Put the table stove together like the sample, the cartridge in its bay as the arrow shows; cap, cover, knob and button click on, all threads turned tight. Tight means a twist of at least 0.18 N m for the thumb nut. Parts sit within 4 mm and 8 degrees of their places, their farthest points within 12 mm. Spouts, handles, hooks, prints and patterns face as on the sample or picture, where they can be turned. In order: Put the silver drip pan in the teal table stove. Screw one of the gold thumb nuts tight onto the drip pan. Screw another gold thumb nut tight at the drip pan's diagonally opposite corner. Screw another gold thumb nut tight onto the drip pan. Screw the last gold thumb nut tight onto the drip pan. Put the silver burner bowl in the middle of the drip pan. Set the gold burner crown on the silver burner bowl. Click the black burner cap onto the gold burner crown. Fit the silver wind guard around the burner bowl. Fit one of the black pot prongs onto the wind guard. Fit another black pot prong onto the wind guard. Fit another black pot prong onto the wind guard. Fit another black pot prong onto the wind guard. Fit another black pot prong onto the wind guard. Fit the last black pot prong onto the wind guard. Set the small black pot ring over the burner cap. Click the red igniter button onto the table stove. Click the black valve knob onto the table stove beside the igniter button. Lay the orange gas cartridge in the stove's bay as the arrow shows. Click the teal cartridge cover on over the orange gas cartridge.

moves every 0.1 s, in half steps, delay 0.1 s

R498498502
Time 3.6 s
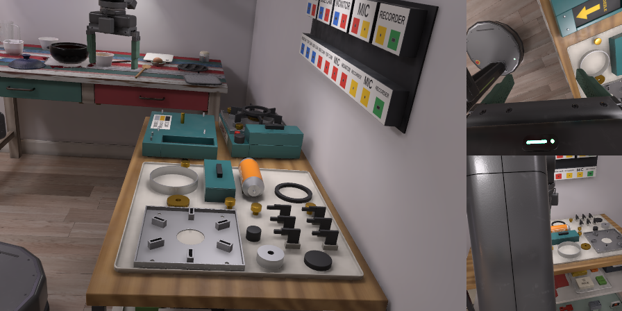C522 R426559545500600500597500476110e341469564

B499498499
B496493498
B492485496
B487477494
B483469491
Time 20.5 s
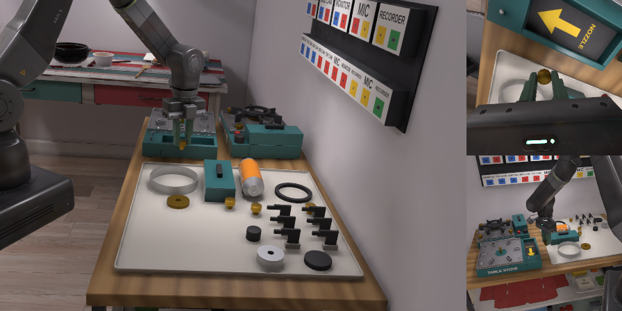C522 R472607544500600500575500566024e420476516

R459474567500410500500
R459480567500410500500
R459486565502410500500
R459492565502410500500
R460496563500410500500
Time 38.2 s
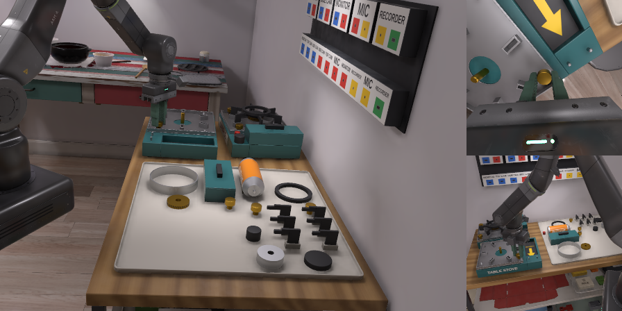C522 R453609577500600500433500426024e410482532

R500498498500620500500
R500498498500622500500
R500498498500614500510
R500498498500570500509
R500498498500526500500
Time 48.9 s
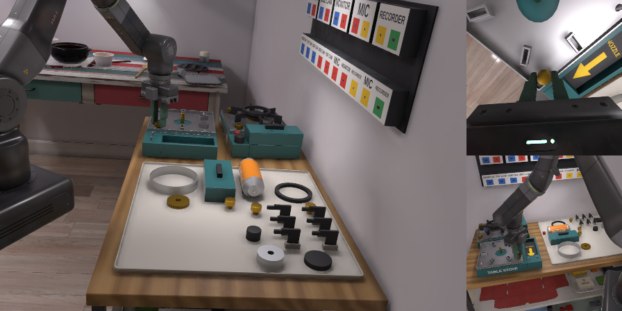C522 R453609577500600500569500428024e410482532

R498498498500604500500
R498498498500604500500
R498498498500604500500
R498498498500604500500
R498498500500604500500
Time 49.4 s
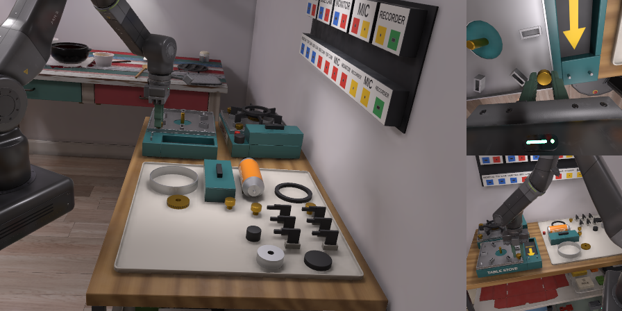C522 R453609577500600500480500402024e410482532

R498498500500606500500
R500498500500604500500
R500498498500596500500
R500498498500586500500
R500500500502582500500
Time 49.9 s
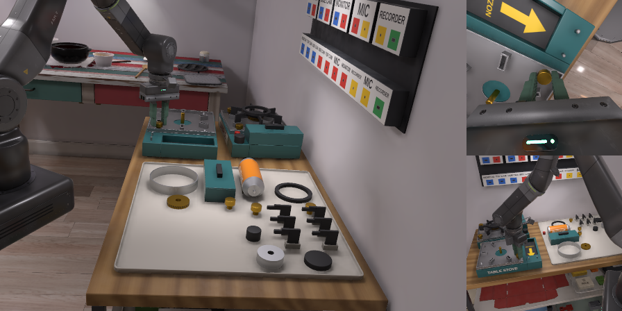C522 R453609577500600499410500456025e410482532

R500500500500582500500
R500500498500580498500
R500500498500574498500
R500500498500548500500
R500500500500520500500
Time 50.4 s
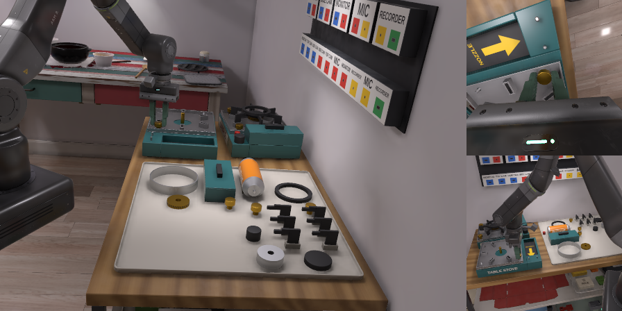C522 R453609577500600500402500522024e410482532

hold
hold
R500500500500502500510
R500500500500500500509
hold
R500500500502500498500
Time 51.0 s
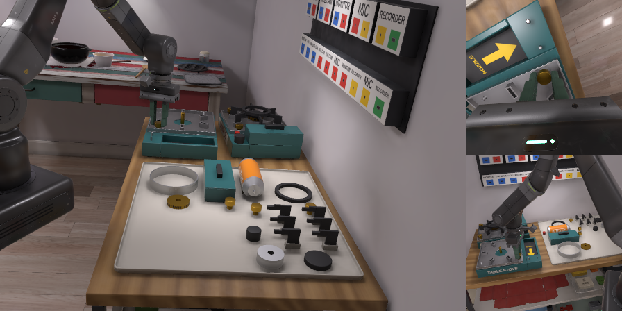C522 R453609577500600499404500527024e410482532

hold
R498498498
hold
hold
hold
R500484496500498500500
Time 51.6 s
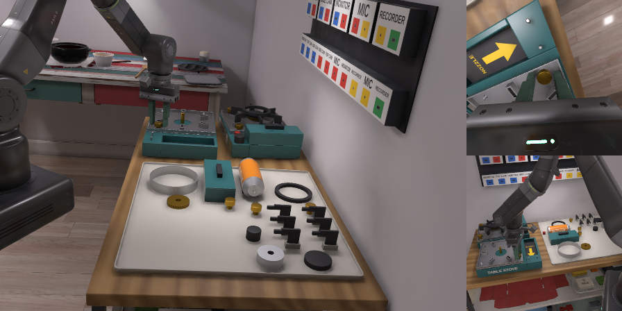C522 R453609577500600500404500527032e410482532

R503472492500494500507
R509470481500482500500
R518480465500468500500
R532484444500450500500
R543486429500434500500
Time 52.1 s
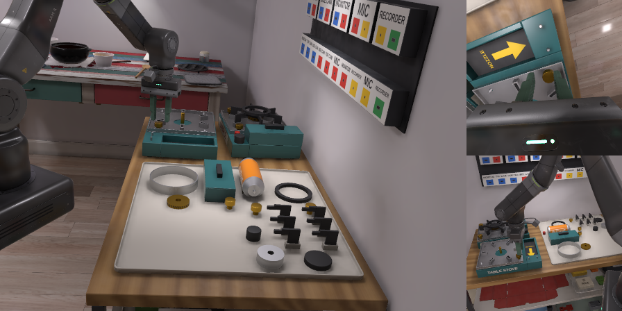C522 R456604572500600500400500509039e411478525

R548488419500426500500
R548492417498422500500
R548494417498422500500
R550496417500420500500
R550496415500420500500
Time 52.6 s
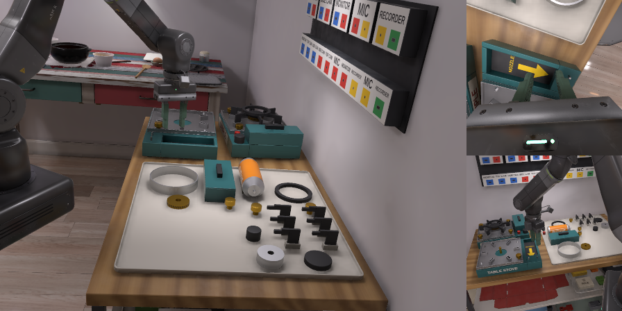C522 R469602550500600500418500443039e418475515

R548498415500420500500
R548500417500420498500
R548502417498420498500
R548502417498422500500
R548502417500422500500
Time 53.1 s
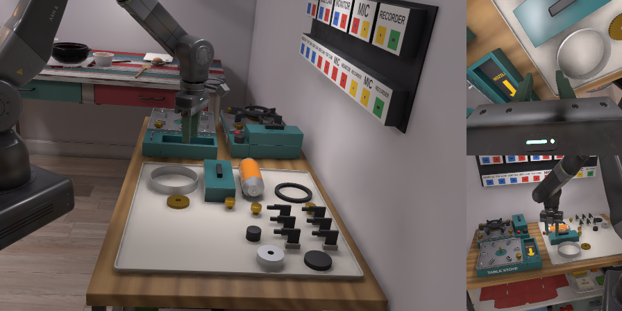C522 R483602528500600500478500402039e426475505

R548504417500420500500
R548506417498420498500
R548510417498420498500
R548512417500420500500
R548516417500422500500
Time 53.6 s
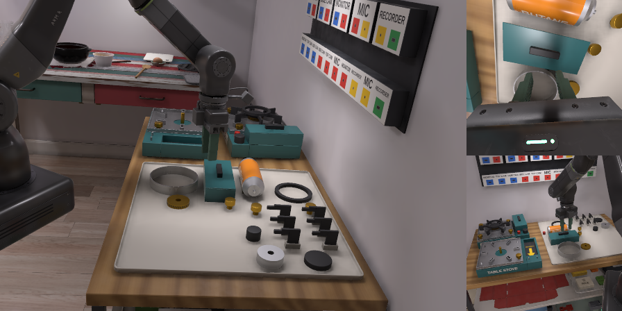C522 R497604506500600500549500413039e436478496

R548518419498424498500
R541524427498428498500
R534528438500438500500
R523530457500460500500
R512526477500478498500
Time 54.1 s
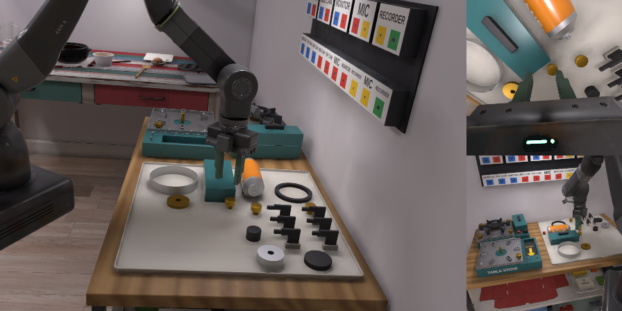C522 R509611487499600500591501459039e447484488

R505514492498490498500
hold
hold
hold
hold
hold
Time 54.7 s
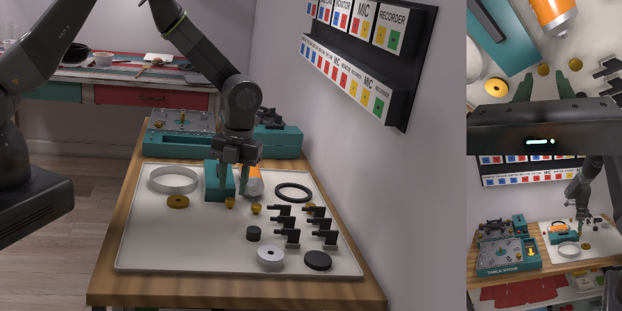C522 R510614485500600500594500465039e448486488

hold
R496498502
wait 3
R498516500
R498532500
R498538500
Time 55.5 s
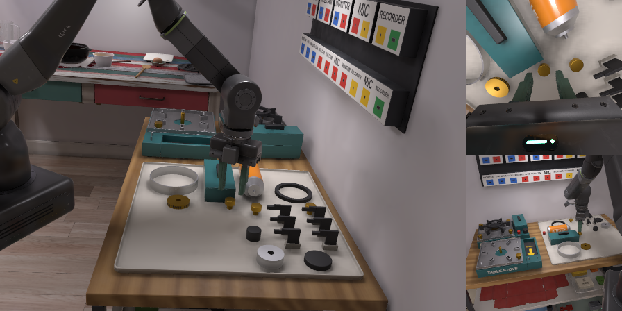C522 R510616485500600500594500465039e450487489

R498532500
R498518500
hold
hold
R498498500500500500460
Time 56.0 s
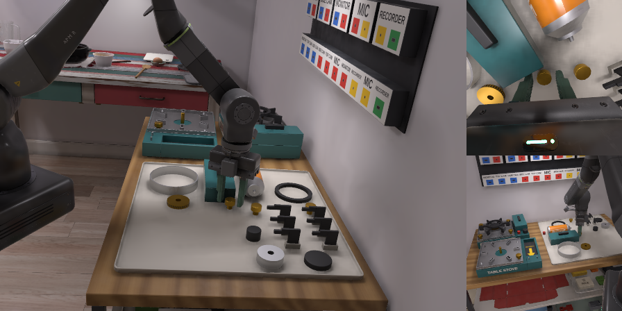C522 R510622485500600500594500465039e453490489

hold
hold
hold
hold
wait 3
R498478500
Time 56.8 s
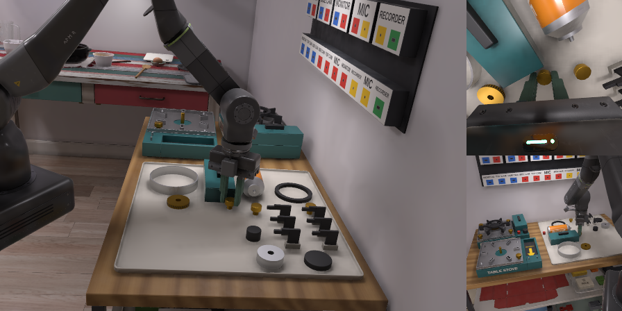C522 R510622485500600500594500465024e453490489

R498456504500496500500
R495432518500490500500
R491418538500480500500
R488414563500466500500
R484424583500454500500
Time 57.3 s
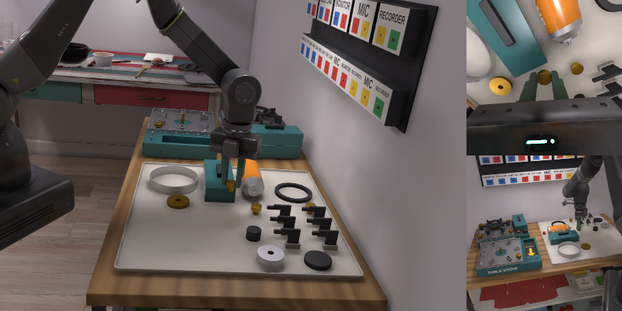C522 R509606491500600499597500476024e442481491

R481440599502446500500
R481454607502442500500
R480466611500440500500
R478474613500440500500
R480480615502438500500
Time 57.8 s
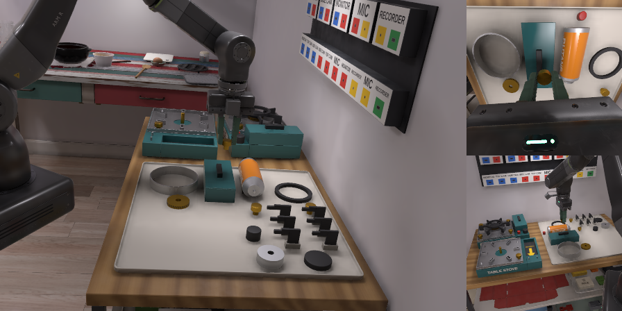C522 R504593519500600499596500528024e432477502

R478488613502438500500
R478492613500438500500
R478496615500438500500
R480500615502438500500
R480502615502438500500
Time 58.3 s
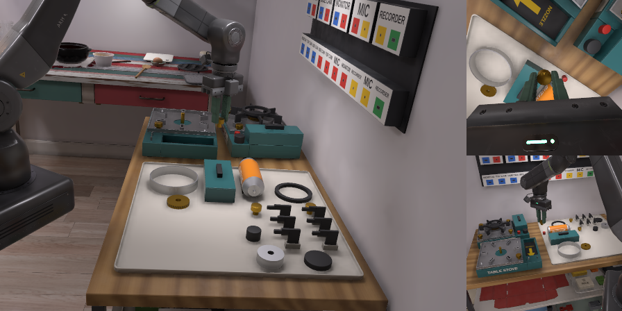C522 R499591550500600499565501576024e430482516

R478504613502438500500
R478508613502438500500
R478510613500438500500
R478512615500438498500
R478516613502438498500
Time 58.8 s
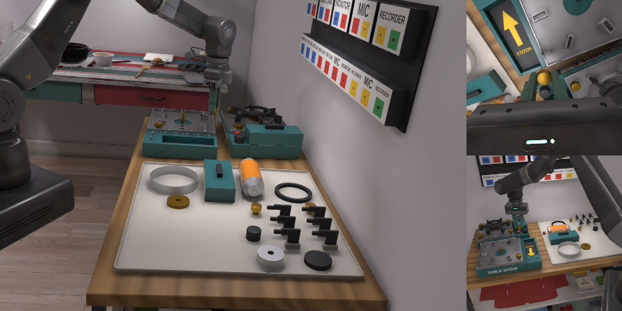C522 R493593581500600499512501599024e428492533

R480518613502438500500
R480520613502438500500
R478522611500440500500
R481526599500444500500
R484526585502452500500
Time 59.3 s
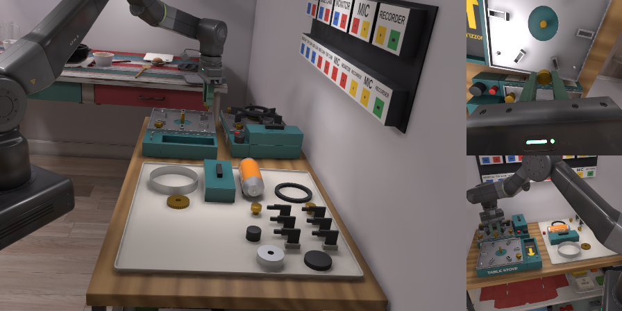C522 R487599611500600499456501590024e427509550

R490524559502466500500
R492518536502480500500
R497510514
R498502502
hold
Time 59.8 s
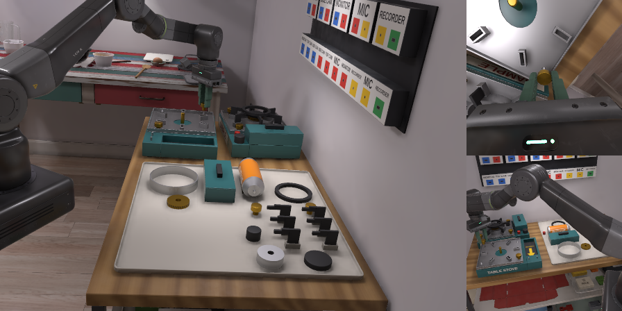C522 R485605623500600500437500578024e427518556

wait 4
R500498498
hold
hold
hold
R498504498
R498510498
R498512498
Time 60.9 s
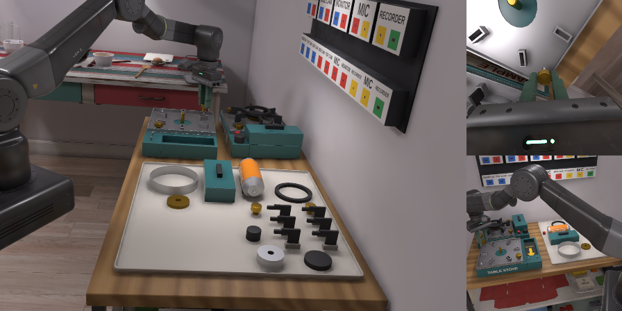C522 R486606623500600500437500578024e427518556

R498510498
R498510498
R498510498500506500500
R498506498500548500500
R498500500500592500500
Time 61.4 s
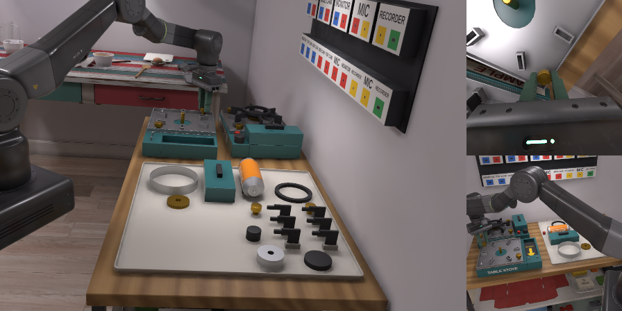C522 R486609623500600500449500586024e428519556

R498500500500614500500
R498500500500618500500
R498500500500618500500
R498500500500618500500
R498500500500618500500
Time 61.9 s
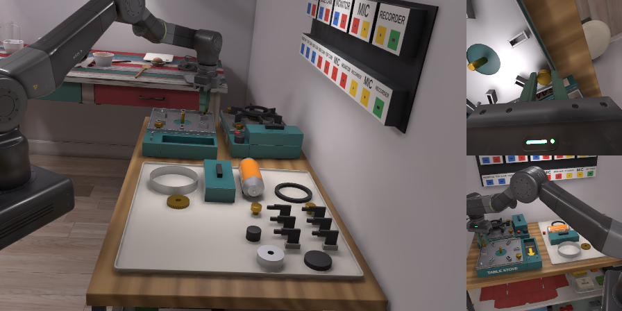C522 R486609623500600500552500586024e428519557

R498500500500618500500
R498500500500618500500
R500500500500618500500
R500500500500618500500
R500500500500618500500
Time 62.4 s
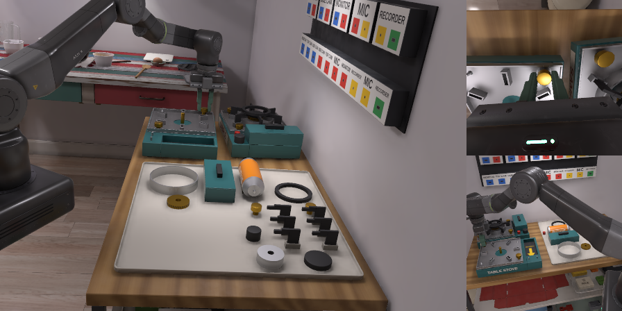C522 R486609623500600500600500493024e428520557

R500500500500618500500
R500500500500618500500
R500500500500618500500
R500500500500618500500
R500500498502618500500
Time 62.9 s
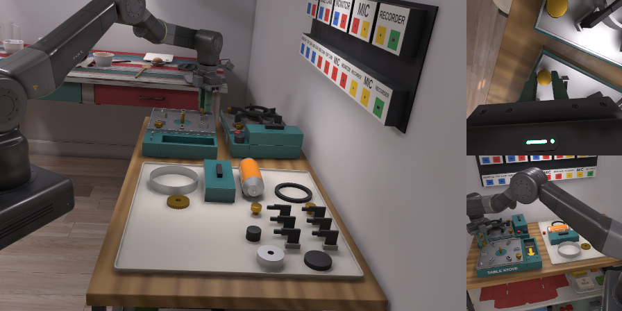C522 R486609623499600499540500408024e428520557

R500500498500618498500
R500500498500618500500
R500500498500618500500
R498500498500618500500
R498500498500618498500
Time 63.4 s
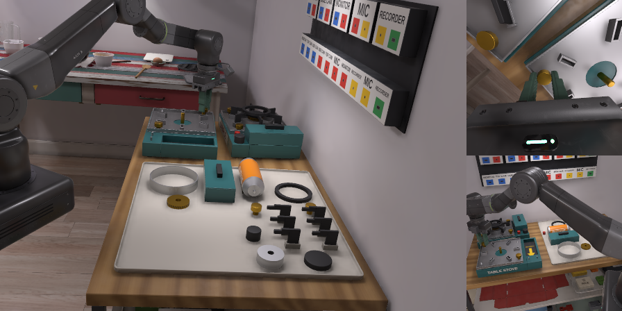C522 R486609623499600500437500423024e428520557

R498500498500618498500
R498500498500618500500
R498500498500618500500
R498500498500610500500
R498500498500570500500
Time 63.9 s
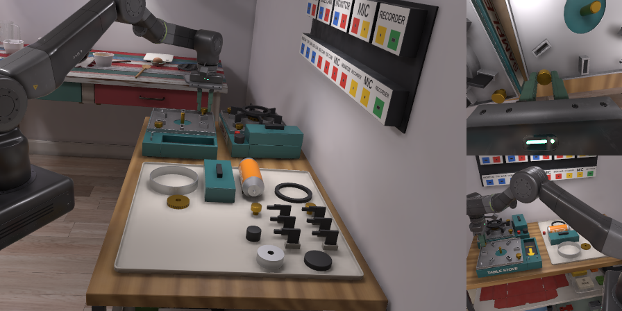C522 R486609623500600500402500519024e428519557

R498500498500526500500
hold
hold
R498500498500500500510
R498500498500500500509
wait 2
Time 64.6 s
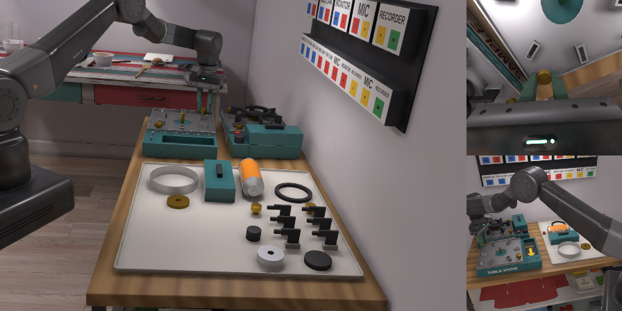C522 R486609623500600500405500530030e428519556

hold
hold
R500498500500492498500
R500498500500450498500
R498498500500406500500
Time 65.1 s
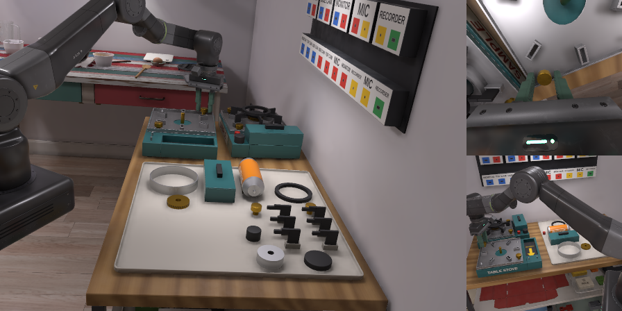C522 R486609623501600500401500515033e428519557

R498496498500384500500
R498496498500380500500
R498496500500380500500
R500498500500380500500
R500498498500378500500
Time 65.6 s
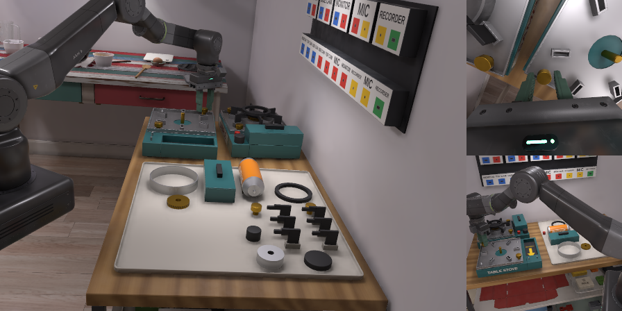C522 R486609623500600500441500419033e428519557

R498498498500378500500
R498498498500380500500
R498498500500380500500
R498498498500380500500
R498498498500380500500
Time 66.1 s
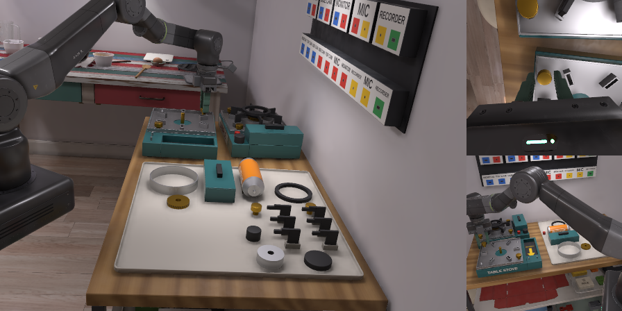C522 R486609623500600500548500412033e428519557

R500498498500380498500
R500498500500380498500
R498498500500380500500
R498498498500380500500
R498498498500378500500
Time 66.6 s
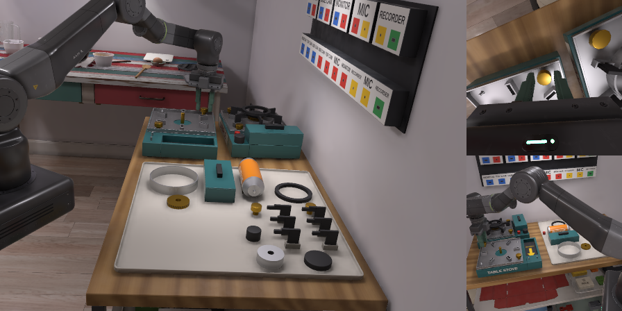C522 R486609623500600500600500504033e428519557

R498498498500378500500
R498500498500380500500
R498498498500380498500
R498498498500380498500
R498498500500380500500
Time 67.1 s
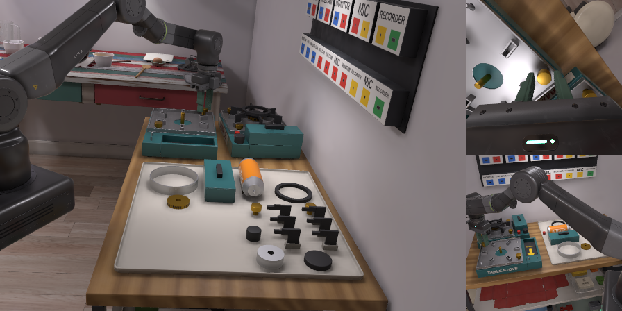C522 R486609623500600500539500592033e428519557

R500498500500380500500
R500498498500380500500
R498498498500380500500
R498498498500386500467
R498498500500428500500
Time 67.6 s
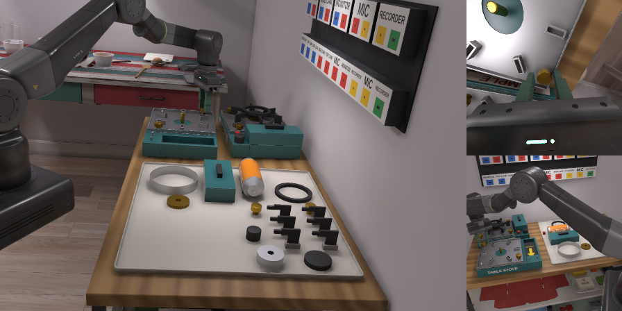C522 R486609623500600500436500577033e428520557

R498498498500474500500
hold
hold
hold
R498498500500508500500
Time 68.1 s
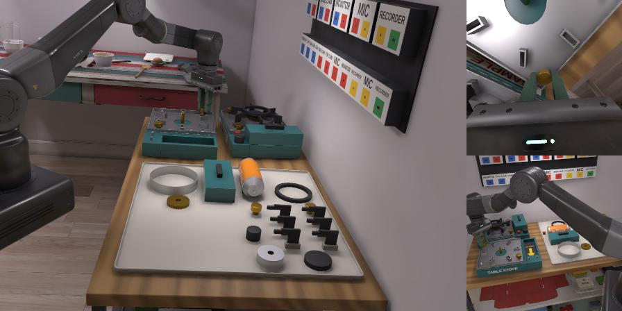C522 R486609623500600500428500569024e428520557

R498498500500550500500
R498498500500596500500
R500498500500616500500
R500498500500620498500
R500498500500620498500
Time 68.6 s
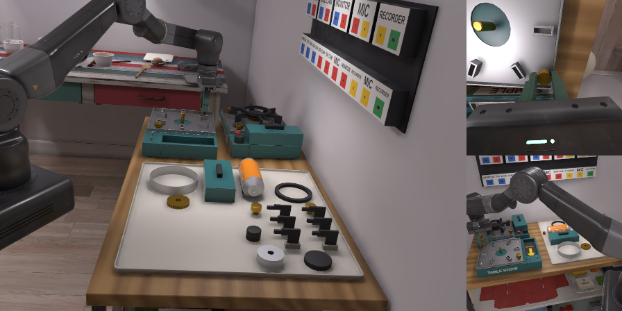C522 R486609623500600500500500600024e428520557

R500498500500620500500
R498498500500620500500
R498498500500620498500
R498498498500622500500
R500498498500622500500
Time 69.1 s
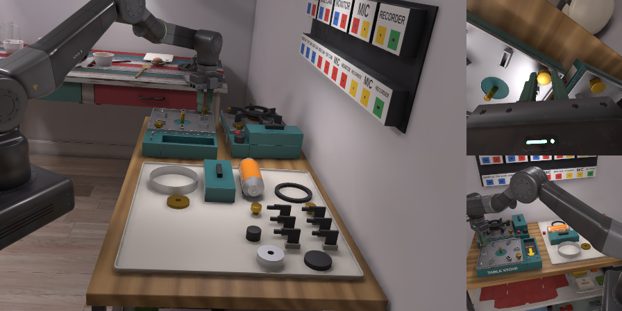C522 R486609623500600500590500544024e428520557

R500498498500620500500
R498498500500620500500
R498498500500620500500
R498498500500620500500
R498498498500622500500
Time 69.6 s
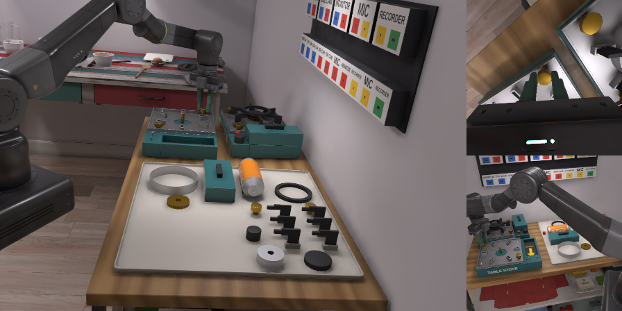C522 R486609623500600500579500439024e428520557

R498498498500622498500
R498498498500620500500
R498498500500620500500
R498498500500620500500
R498498500500620500500
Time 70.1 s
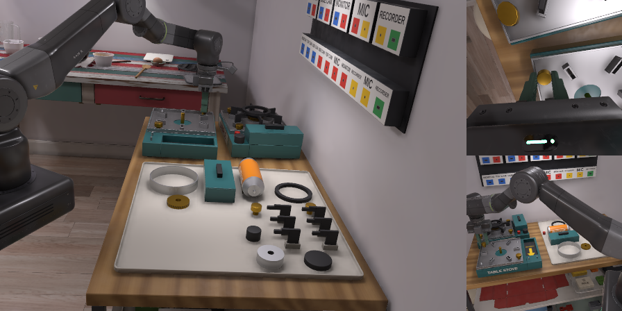C522 R486609623500600500479500402024e428520557

R498498500500622500500
R498498500500622500500
R498498500500620500500
R498498500500620500500
R498498500500620500500
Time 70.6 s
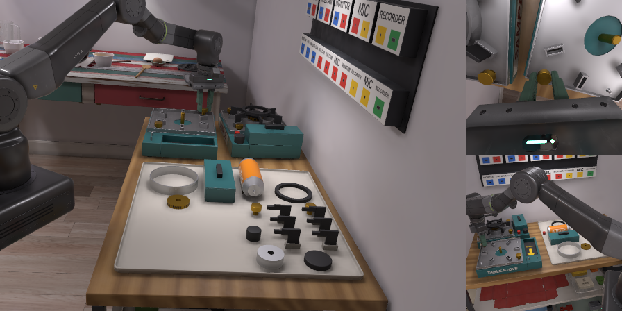C522 R486609623500600500403500477024e428520557

R498498500500612500510
R498498500500572500509
hold
R498498500500504500500
hold
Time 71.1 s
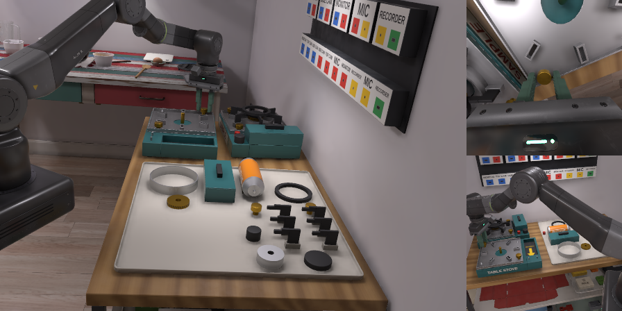C522 R486609623500600500405500530033e428520557

hold
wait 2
R500498498500450500500
R500498498500400500500
R498498498500382500500
R498498498500380500500
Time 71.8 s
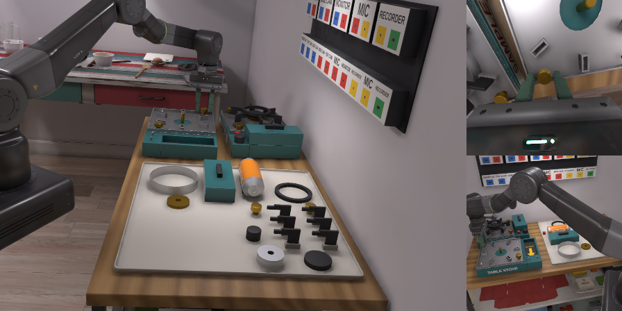C522 R486609623500600500401500484033e428520557

R498498498500378500500
R498498498500378500500
R498498500500380500500
R498498500500380500500
R500498498500380500500
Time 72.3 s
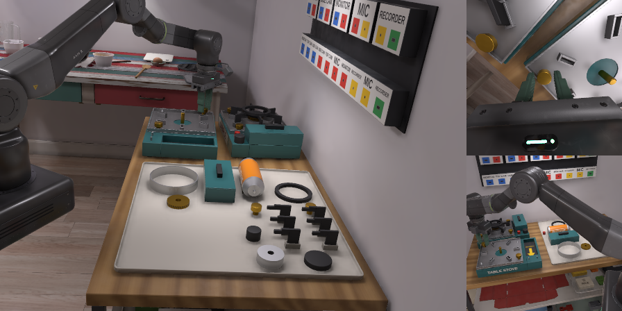C522 R486609623500600500472500404033e428520557

R500498498500380500500
R498498498500380500500
R498498498500380500500
R498498498500380500500
R498498498500380500500
